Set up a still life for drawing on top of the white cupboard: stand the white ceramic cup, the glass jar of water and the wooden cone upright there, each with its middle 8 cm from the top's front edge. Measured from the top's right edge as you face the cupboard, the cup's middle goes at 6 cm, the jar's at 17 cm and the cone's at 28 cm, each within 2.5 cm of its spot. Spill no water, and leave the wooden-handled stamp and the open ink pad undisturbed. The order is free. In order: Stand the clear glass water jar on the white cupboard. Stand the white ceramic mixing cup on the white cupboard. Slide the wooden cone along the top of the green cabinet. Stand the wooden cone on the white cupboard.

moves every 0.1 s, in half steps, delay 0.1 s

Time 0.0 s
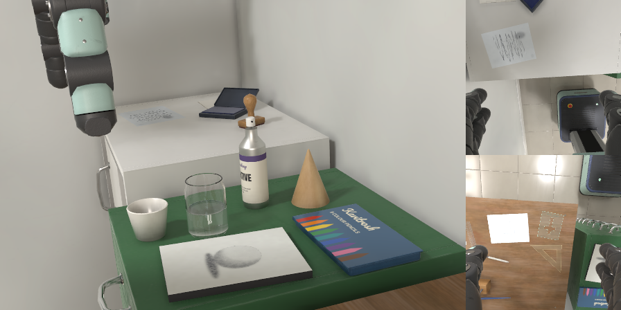C518 R471516353500600500470500595152t500408677i515590678m485590678e384453366 L421517593500600500530500405152t500592677i515409678m485409678e339448558

hold
R501504508t500504500i500497500m500497500 L498500501
R502510523t500507500i500493500m500493500 L496500501
R503518545501500497500t500509500i500490500m500490500 L493500505
R505528568t500510500i500490500m500490500 L489500506
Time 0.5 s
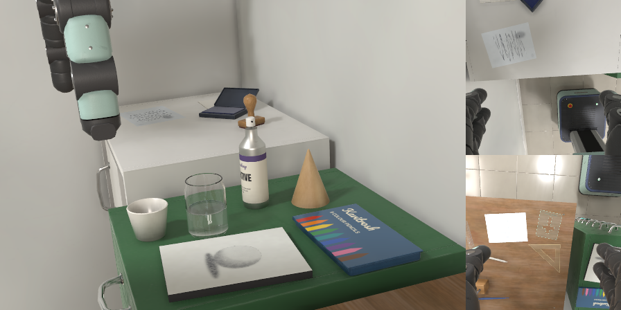C518 R472517356500600500470500595148t500414677i515584679m485584679e383453366 L420517593500600500530500405152t500592677i515409678m485409678e339448558

R505538585501500496500t500509499i500490499m500490499 L486500507
R506542595t500507499i500490499m500490499 L484500510
R507544597502500495500t500506500i500490500m500490500 L481500511
R507544599t500506500i500495500m500495500 L477498512
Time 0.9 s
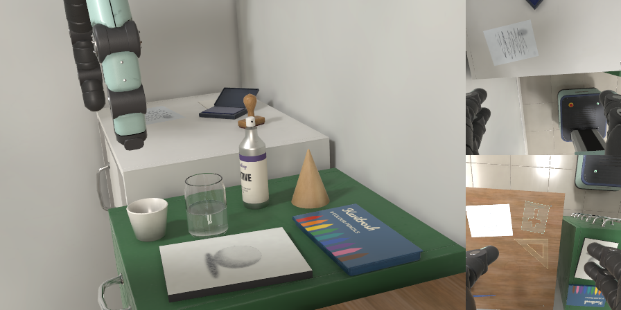C518 R473525375503600500470500595123t500425676i515571678m485571678e382451369 L417517595500600500530500405152t500592677i515409678m485409678e337448558

R505544600502500495500t500507500i500495500m500495500 L473498514
R506544602t500499500i500499500m500499500 L469500515
R507544599502500495500t500503501i500492500m500492500 L466500518
R507544599502500495500t500499500i500498500m500498500 L466500518
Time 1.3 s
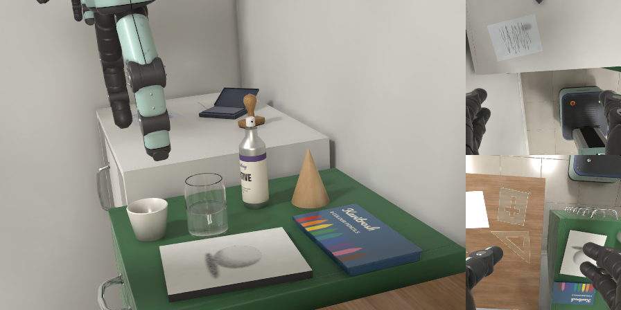C518 R474535396505600501470500595114t500430677i515566678m485566678e385451373 L411517598500600500530500405152t500592677i515409678m485409678e332446559

R507544599502500495500t500504500 L465500516
R507544599502498495500t500504500i500499500m500499500 L464500519
R507544599502498495500t500503500i500501500m500501500e535518522 L464500519
R507544597502500495500 L466500518
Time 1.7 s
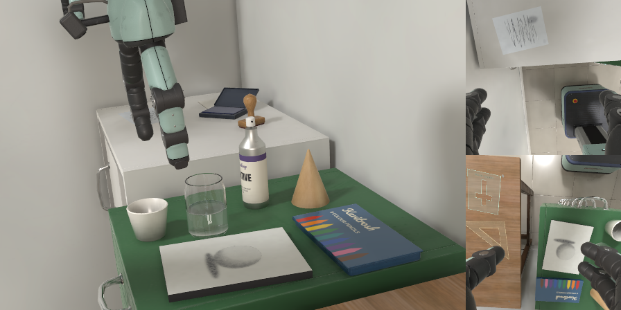C518 R476545417508600502470500595107t500434677i515562678m485562678e391453378 L404517602500600500530500405152t500592677i515409678m485409678e326444559

R507544597502500495500 L467500516
R505544600i500501500m500501500 L468498518
R505544600502500495500 L468500518
R507544599502500495500 L471500514
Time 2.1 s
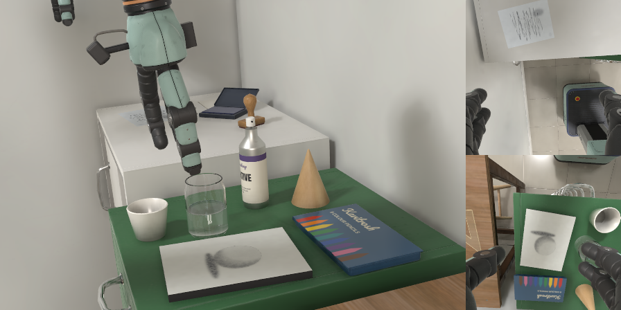C518 R477554439511599503470500595107t500434677i515563678m485563678e400458385 L397517605500600500530500405152t500592677i515409678m485409678e321443559

R507544599502500495500 L476498511
R507544599502500495500 L481500511
R506544595502500495500 L482500510
R506540589 L484500508
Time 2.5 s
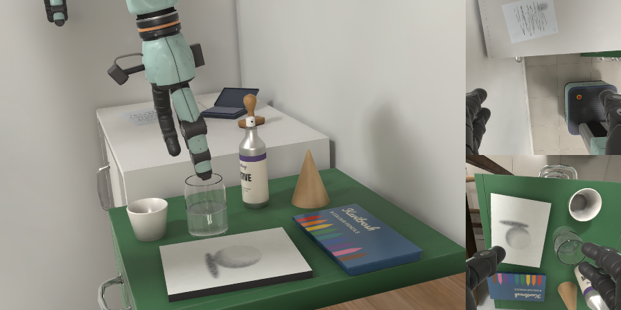C518 R479564460514599504470500595107t500434677i515564678m485564678e408464397 L392517608500600500530500405152t500592677i515409678m485409678e318442559

R506532570501500496500e525530542 L487498507
R505522549 L493500505
R503512527 L496500501
hold
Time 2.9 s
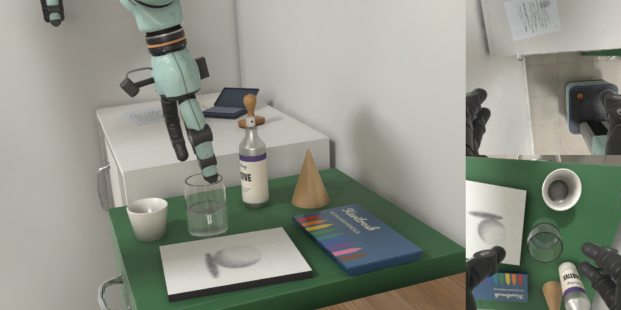C518 R480570474516599504470501595107t500434677i515564678m485564678e414470407 L390517609500600500530500405152t500592677i515409678m485409678e316442559

hold
hold
R500502500t500501500
R500516500t500504500i500496500m500496500
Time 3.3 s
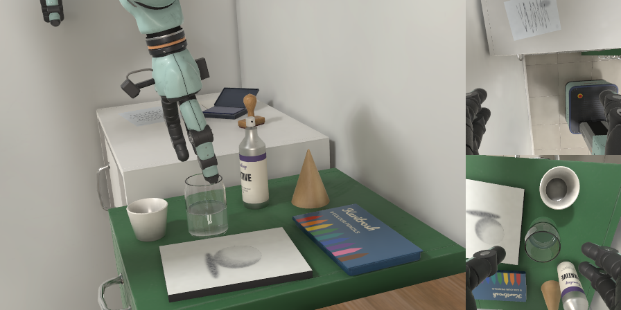C518 R480570474516599505470500595107t500434677i515564678m485564678e414470408 L390517609500600500530500405152t500592677i515409678m485409678e316442559

R501536497t500505500i500495500m500495500
R503562497i500495500m500495500
R502574499t500503500i500495500m500495500
R502564499i500495500m500495500
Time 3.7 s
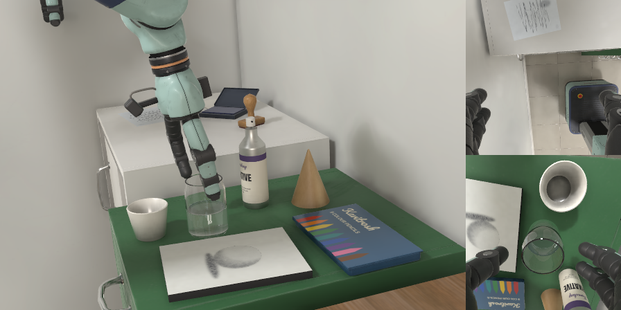C518 R480580474516599505470500595098t500439677i515559678m485559678e416474409 L389517609500600500530500405152t500592677i515409678m485409678e316442559

R500542500t500502500i500495500m500495500
R499520498t500503500i500495500m500495500
Rt500504500i500495500m500495500
Ri500495500m500495500
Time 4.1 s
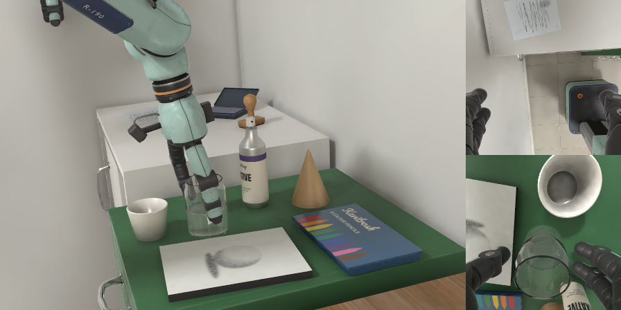C518 R480588474516599505470500595089t500442677i515553678m485553678e419478410 L390517609500600500530500405152t500592677i515409678m485409678e316442559

Rt500503500i500495500m500495500
Rt500503500i500495500m500495500
Rt500504500i500495500m500495500
Rt500504500i500495500m500495500
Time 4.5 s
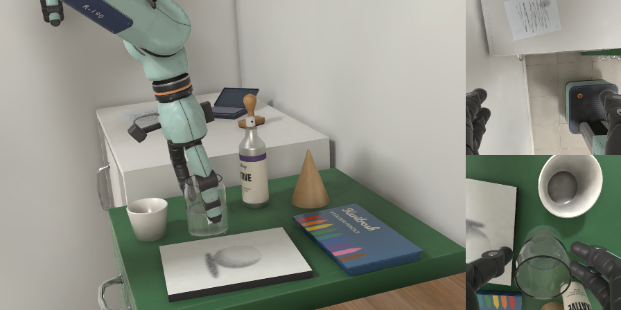C518 R480588474516599505470500595079t500445677i515547678m485547678e419478410 L390517609500600500530500405152t500592677i515409678m485409678e316442559

Rt500505500i500495500m500495500
Rt500505500i500495500m500495500
Rt500505500i500495500m500495500
Rt500505500i500495500m500495500
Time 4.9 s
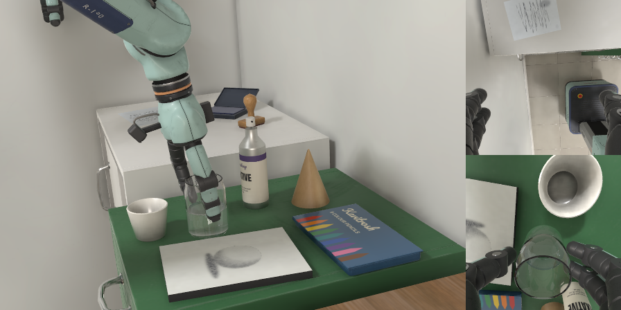C518 R480588474516599505470500595068t500451677i515541678m485541678e419478410 L390517609500600500530500405152t500592677i515409678m485409678e316442559

Rt500505500i500495500m500499500
R500500500t500505500i500495500m500501500
Rt500505499i500497499m500496499
Rt500514497i500489498m500488498
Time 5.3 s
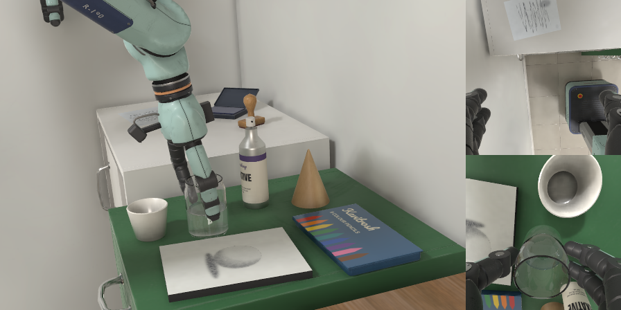C518 R480588474516599505470500595062t500455677i515538678m485540678e419478410 L390517609500600500530500405152t500592677i515409678m485409678e316442559

Rt500523494i500482495m500482496
Rt500525494i500480495m500481496
Rt500526494i500479495m500480496
hold
